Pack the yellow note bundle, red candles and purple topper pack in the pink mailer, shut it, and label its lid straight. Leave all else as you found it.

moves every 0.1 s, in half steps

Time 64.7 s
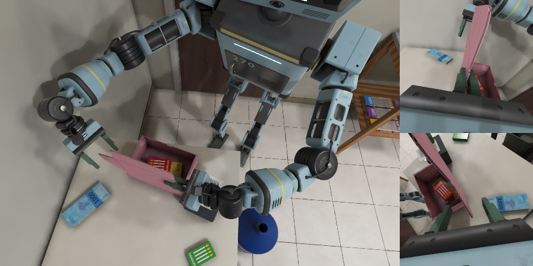C563 R425682318544582464437500422070e438650404 L476683300411531535537500593007e594672313

R512508531
R514500537499500498500
R515500538498500497500
R517500537496500495500
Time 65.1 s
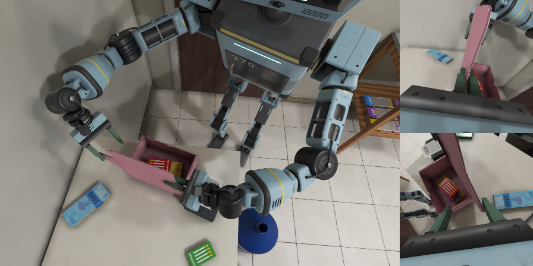C563 R428682326545581463437500422070e432655414 L476683300412531535537500593007e594672313

R517500534495500494500
R522498531493500490500
R527500527493502490500
R534500523493502490500
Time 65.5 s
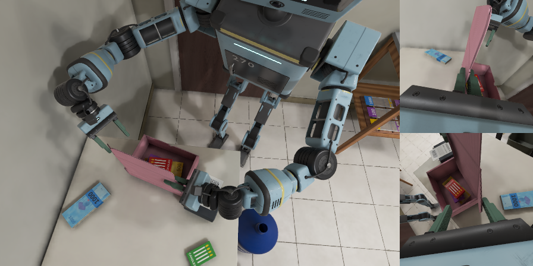C563 R433682332549577458436499423070e429659425 L476683300412531537539500592007e593672313

R539500516492500489500
R543500508491500487500
R544500503491500487500
R539500496492500489500
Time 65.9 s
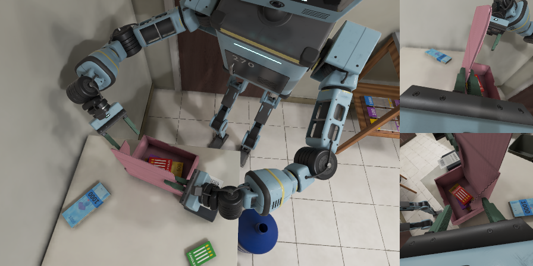C563 R442682334555569453435500424070e428664432 L476683300412531536538500592007e593672313

R531500492492500489500 L499500498
R524502495493500490500 L501502504494498502500e512496496
R517506503494500492500 L503502510488498504500
R512512513495500494500 L506504518479498508500
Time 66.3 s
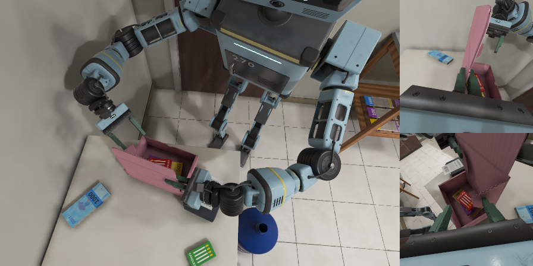C563 R446683334559563449435500424070e429667435 L477683301411531533536506593007e596672313

R511518522 L509504526473500510500
R510520525499500498500 L509508530468500511500
R510522525 L511510532465502513500
R509526526 L511512532465502513500
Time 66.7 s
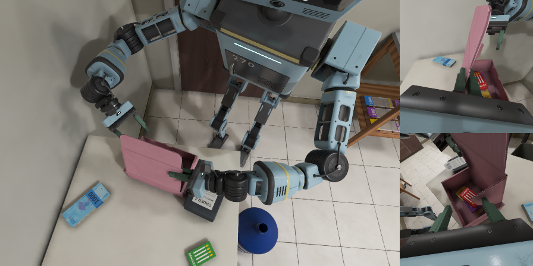C563 R449687339559562448434500425070e429669441 L479685307408530525534532588007e603674312

R506528523 L511516532465502513500
R507530520 L511518532465500513500
R507530517 L511520529467500512500
R507530517 L510522527468502513500
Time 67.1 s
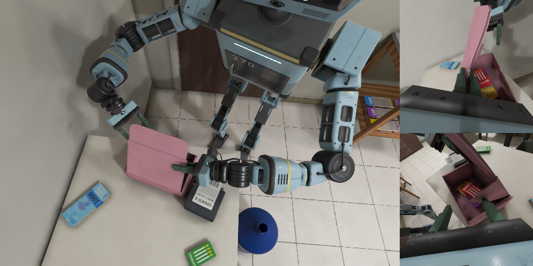C563 R450694343559562449434500425070e429671447 L481688314405526518530557576007e609676313

R506532515 L510522527468502513500
R505530511 L508522524469502512500
R500524507 L505518521477502509500
R486502508500504500500 L501510512489500505500
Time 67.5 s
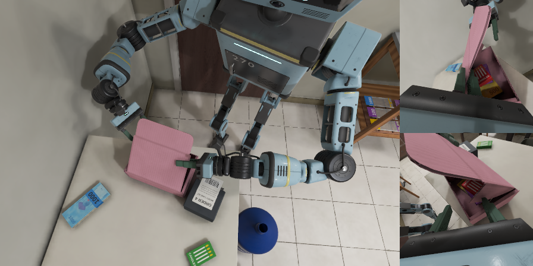C563 R450699346559562448434500425070e429673450 L483692318403523513526574562007e613679314

R468482511500508500460
R450458506500512500460 L498500501503500500500
R441442493500516500460
R448430469500520500500
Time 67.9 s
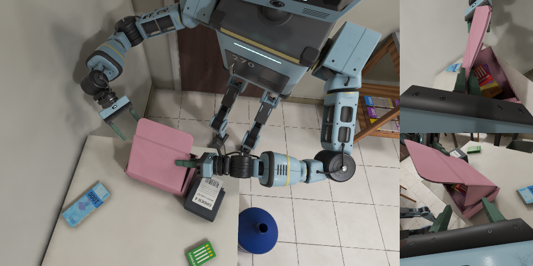C563 R440689345554562442427500432070e428669452 L483692318403523513526573563007e613680314

R467426447500522500500
R501426450500522500500
R533428467500522500460
R559432490498522501460
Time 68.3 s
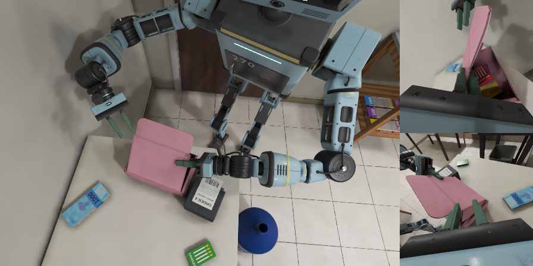C563 R442673337544562434417501445021e426664446 L483692318404523513526573563007e613680314

R577444504498520501472
R582462505500518500500
R582478498500518500500
R567494494500514500500
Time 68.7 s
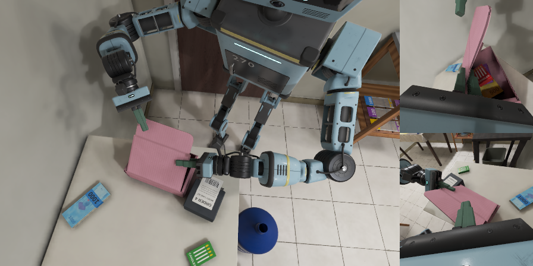C563 R460666337534562429410499457000e426661447 L483692318403523513526573563007e613680314

R544502493500508500500
R522504496
hold
R500500500
hold
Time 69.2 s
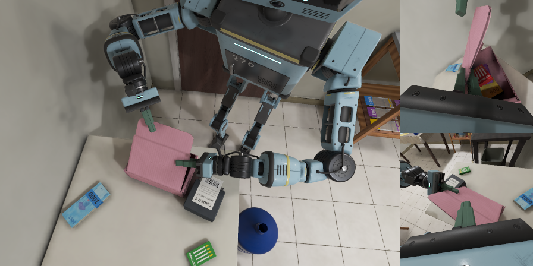C563 R464667337532562428409500459000e426662445 L483692318404523513526573563007e613680314

R501504504
R508524524 L500502500500500503500
R513542545500498500500 L501504502
R513548545 L501504502497500502500
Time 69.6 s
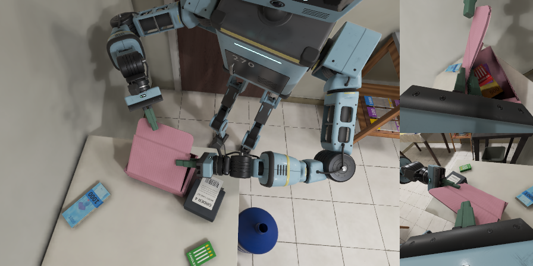C563 R465672341532562428409499458000e426662451 L483692318403522513526574562007e613680314

R509544533
R508548524502498499500
R504552516
R502554506
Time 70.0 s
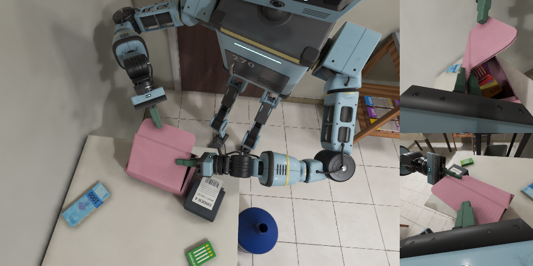C563 R467681347533561428409499458000e427663458 L483693319403522514526576560007e613680314

R499552496
R495550486
R494548482
R492544479 L499498496
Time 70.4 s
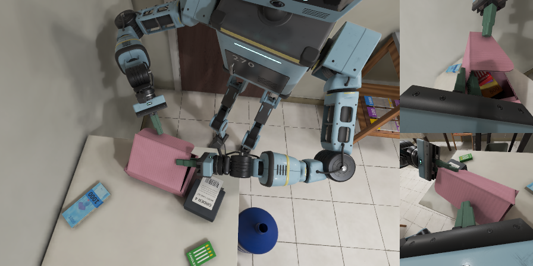C563 R466690344533561428409500457000e428667458 L483693319403522514526575560007e613680314

R494540477 L500500497500498503500
R494536482 L501506502494498505500
R496534488 L503510508487498507500
R498530494 L503514515484500509500
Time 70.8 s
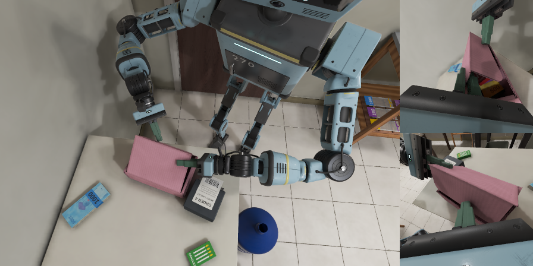C563 R465696341534561428410500457000e429671455 L483694319403521511523580556007e614682316

R499528498 L504514516483502510500
R500522500 L504514516484502509500
R500516503 L503514518484504509500
R502512506 L503514518486504508500
